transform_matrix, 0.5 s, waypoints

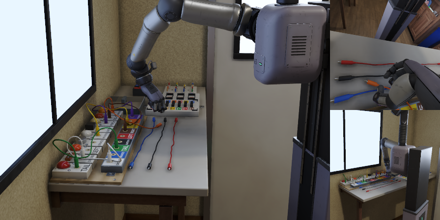R 370 -392 61, -5 -38 -93, -57 77 -29, 10, tips 14 23 90, 15 56 92, 5 37 63, -8 34 56. Base. Camera 586 1248 543, -14 -95 -28, -99 15 0
matrix: -0.820 -0.571 -0.045 0.370 -0.515 0.770 -0.376 -0.392 0.249 -0.285 -0.926 0.061; gripper: 0.010; thumb: 0.014 0.023 0.090; index: 0.015 0.056 0.092; middle: 0.005 0.037 0.063; ring: -0.008 0.034 0.056
base: 0.000 0.000 0.000

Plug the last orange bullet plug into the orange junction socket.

matrix: -0.454 -0.850 -0.267 0.364 -0.728 0.526 -0.439 -0.391 0.513 -0.005 -0.858 0.021; gripper: 0.011; index: 0.014 0.056 0.091
base: 0.000 0.001 0.000
